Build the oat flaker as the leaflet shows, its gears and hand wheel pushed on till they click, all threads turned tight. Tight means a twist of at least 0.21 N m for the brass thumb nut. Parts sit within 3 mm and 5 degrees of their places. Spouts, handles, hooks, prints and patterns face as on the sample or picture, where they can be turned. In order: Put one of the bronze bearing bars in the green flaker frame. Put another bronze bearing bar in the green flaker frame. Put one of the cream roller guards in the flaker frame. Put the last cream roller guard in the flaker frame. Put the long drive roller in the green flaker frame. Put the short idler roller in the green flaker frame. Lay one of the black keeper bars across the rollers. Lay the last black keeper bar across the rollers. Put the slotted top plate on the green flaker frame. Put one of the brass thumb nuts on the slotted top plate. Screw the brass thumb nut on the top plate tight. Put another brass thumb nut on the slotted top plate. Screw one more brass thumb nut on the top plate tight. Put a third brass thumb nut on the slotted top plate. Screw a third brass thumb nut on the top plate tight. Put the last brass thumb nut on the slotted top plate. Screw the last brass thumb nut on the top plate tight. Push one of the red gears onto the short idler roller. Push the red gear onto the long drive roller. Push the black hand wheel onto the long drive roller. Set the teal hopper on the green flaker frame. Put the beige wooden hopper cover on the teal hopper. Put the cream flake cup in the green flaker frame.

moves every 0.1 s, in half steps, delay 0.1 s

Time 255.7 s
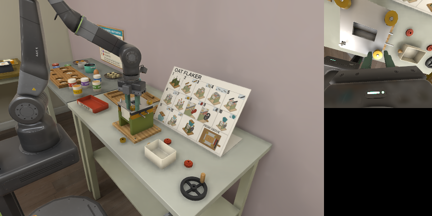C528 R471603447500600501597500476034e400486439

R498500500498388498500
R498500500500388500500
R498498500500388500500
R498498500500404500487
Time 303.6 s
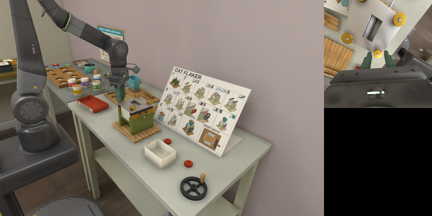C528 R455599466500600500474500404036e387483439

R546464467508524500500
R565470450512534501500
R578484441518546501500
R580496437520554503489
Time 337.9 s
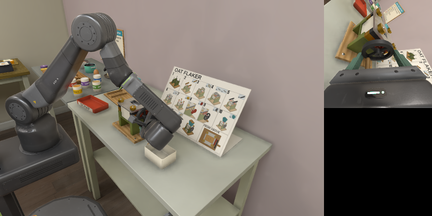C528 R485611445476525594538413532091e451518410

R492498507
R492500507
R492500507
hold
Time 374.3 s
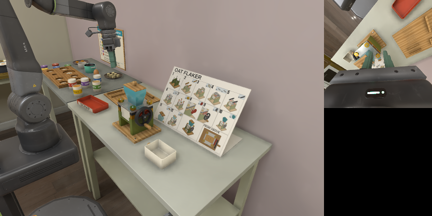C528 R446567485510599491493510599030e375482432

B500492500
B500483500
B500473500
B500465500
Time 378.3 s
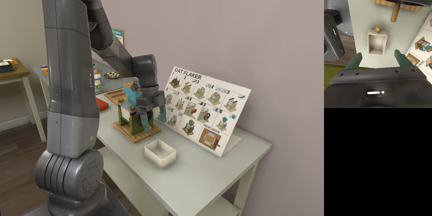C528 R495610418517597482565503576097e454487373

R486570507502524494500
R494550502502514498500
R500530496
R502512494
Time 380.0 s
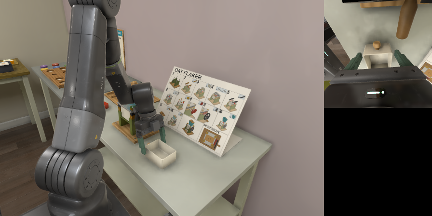C528 R495632417518597481574500568097e459494392

R500498498500500500479
hold
hold
R498500498
hold
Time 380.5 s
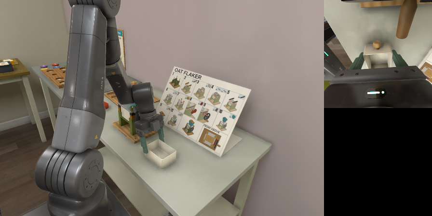C528 R495632417518597481574500568079e459494392

R500500498500500500496
R500500498500500500495
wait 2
R500490498
R496478498500498500500
R478468499500490502500
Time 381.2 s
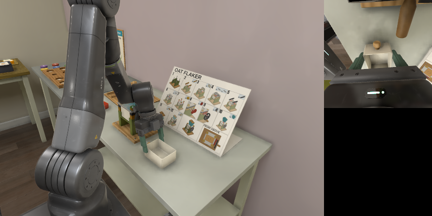C528 R495630416518597481573500568079e458493390

R458462497502482504500
R436462496502466504500
R420466497504450506500
R414476499504442506500
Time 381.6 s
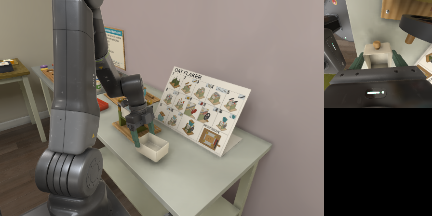C528 R482622416519597487554501584079e450488378

R416484499502440506500
R420494503502438504500
R423500509504436504500
R427502518504436502500
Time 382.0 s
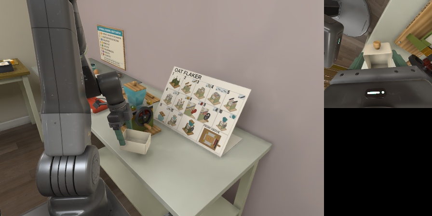C528 R464620418520598499509500600079e443485369

R426506524502438498500
R426506532502438496500
R427506540502438496500
R431506550502442496500
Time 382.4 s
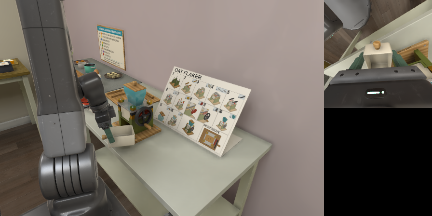C528 R448621424520597510462499593079e437486370

R440508556502450494500
R467516552502464494500
R491524542502476498500
R506524528502488500500
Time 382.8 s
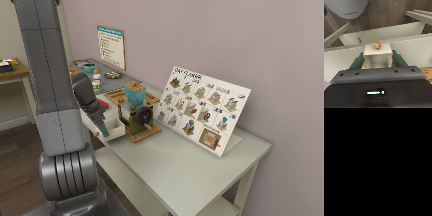C528 R439625435520597517437500578079e431489379

R513518517
R510508507
R504502500500500500500
hold
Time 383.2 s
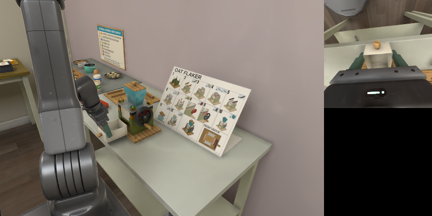C528 R441627438520597517436499576079e431491383

R502498498
hold
R504498500
R504500502500498498500
R506500502
R506500502
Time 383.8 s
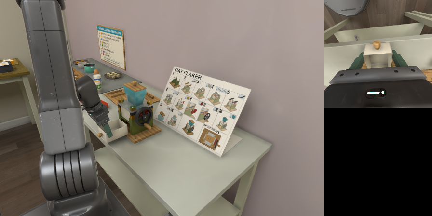C528 R441628438520596517435500576079e431491384

R508500502
R508500504
R508498504
R510498505
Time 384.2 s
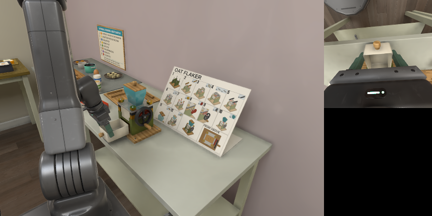C528 R443628439520596517435500576079e432491385

R510498505
R508498504
R508498504
R508498504
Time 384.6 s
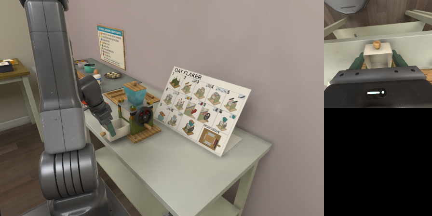C528 R444628441520596517435500576079e433492386

R506498502
hold
hold
R508500504
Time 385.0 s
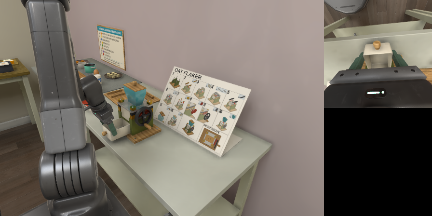C528 R445628441520596517435500576079e433492386

R515500511
R525500518
R531500522
R527498520
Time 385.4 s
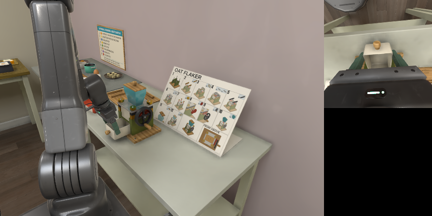C528 R450628445520596517435500576079e435493389

R519498515
R510498507
R504498500
hold
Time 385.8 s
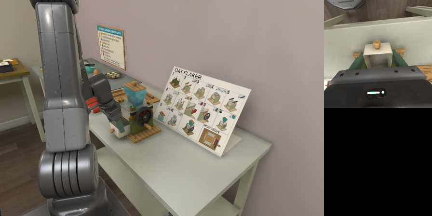C528 R452628448520596517435500576079e436493390

hold
R500500498500500500511
hold
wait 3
R502498498
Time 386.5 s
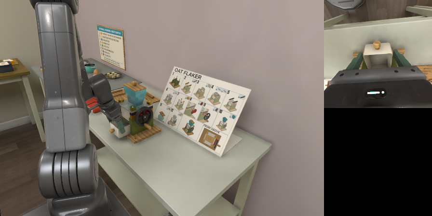C528 R452628448520596517435500576090e436493390

hold
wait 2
R496502494504500498500
R493504490506500492500
R489504487511500485500
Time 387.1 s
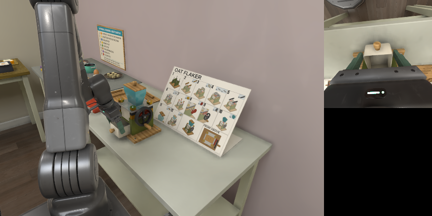C528 R452628447523595519435500576090e435493390

R485504485517500479500
R483506483519500479500
R483508485519500479500
R487506489517500485500
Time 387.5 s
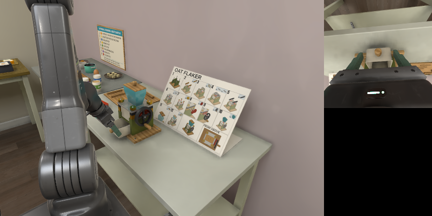C528 R448630443539587531435501576090e431495393

R489504491510500493500
R494500494
hold
hold
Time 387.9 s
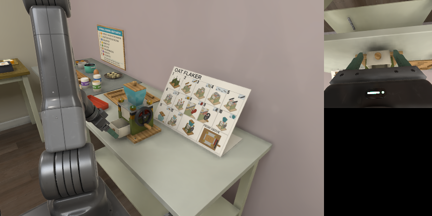C528 R446630442541584535435500576090e430496394

R502500498500500500460
R500500498500500500460
R500500498500500500460
R502498498502500500463
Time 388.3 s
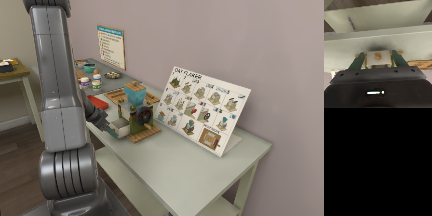C528 R446631442542584535435500576060e430496394

hold
hold
R500500500
hold
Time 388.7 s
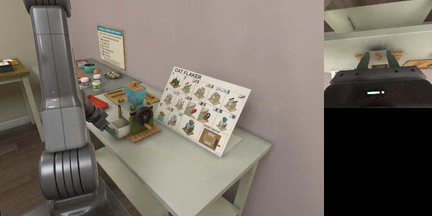C528 R446630442541584536435500576044e430496394

hold
hold
R510498505
R517498511
R523500515
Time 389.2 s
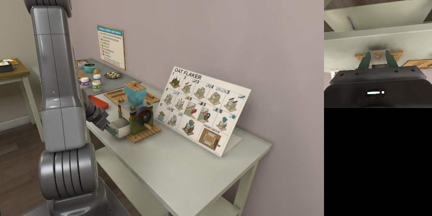C528 R448630444542584536435500576044e431496394

R525500520
R527500522
R527498522
R527498520
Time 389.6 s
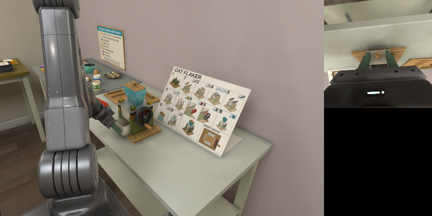C528 R453630449541584536435500576044e435497397

R525500520
R523500517
R519498513
R512498507
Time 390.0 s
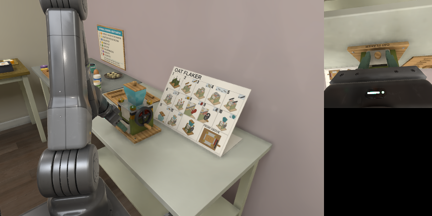C528 R458631453541584536435500576044e439497399

hold
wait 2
R502498498
R506498502
R508498504
